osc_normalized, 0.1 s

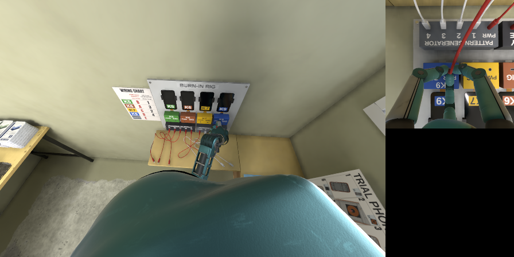R 392 -374 210, 73 -48 -49, 68 58 44, 6, tips 0 -11 151, 11 6 151, -8 5 148. Base. Head -30 57. Camera 90 -34 855, 47 -27 -84, -49 -87 0

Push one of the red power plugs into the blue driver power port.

[0.002, -0.001, -0.002, -0.014, -0.024, 0.010, 0.92, 0.000, 0.001, -0.007, -0.007, 0.000, -0.007, 0.000, 0.000, 0.000, 0.000, 0.000, 0.000, 0.000, 0.000]
